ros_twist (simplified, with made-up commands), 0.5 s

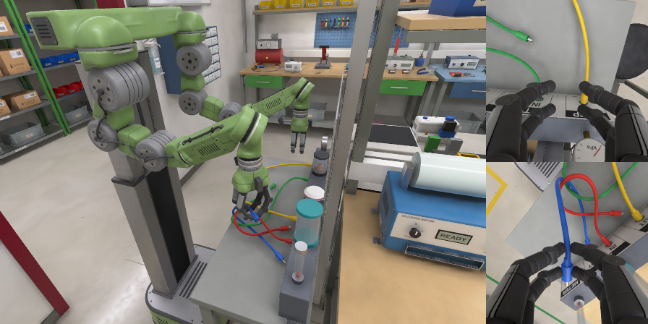R 449 -215 198, 0 0 -100, 69 72 0, 3, tips 19 -8 147, 18 12 147, -18 12 145, -18 -13 145. L 490 274 148, 0 0 -100, -8 100 0, 30, tips 18 23 147, 18 -23 146, -18 -24 146, -18 24 147. Base. Camera 636 -713 681, -33 79 -52, 93 35 -5

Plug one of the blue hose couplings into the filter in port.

right_twist: {linear: {x: 0.000, y: 0.023, z: 0.000}, angular: {x: 0.00, y: 0.00, z: 0.05}}
right_gripper: {position: 0.000}
right_thumb: {thumb_x: 0.000, thumb_y: 0.000, thumb_z: 0.000}
right_index: {index_x: 0.000, index_y: 0.000, index_z: 0.000}
right_middle: {middle_x: 0.000, middle_y: 0.000, middle_z: 0.000}
right_ring: {ring_x: 0.000, ring_y: 0.000, ring_z: 0.000}
left_twist: {linear: {x: -0.010, y: 0.023, z: 0.000}, angular: {x: 0.00, y: 0.00, z: 0.02}}
left_gripper: {position: 0.030}
left_thumb: {thumb_x: 0.000, thumb_y: 0.000, thumb_z: 0.000}
left_index: {index_x: 0.000, index_y: 0.000, index_z: 0.000}
left_middle: {middle_x: 0.000, middle_y: 0.000, middle_z: 0.000}
left_ring: {ring_x: 0.000, ring_y: 0.000, ring_z: 0.000}
cmd_vel: {linear: {x: 0.000, y: 0.000}, angular: {z: 0.000}}
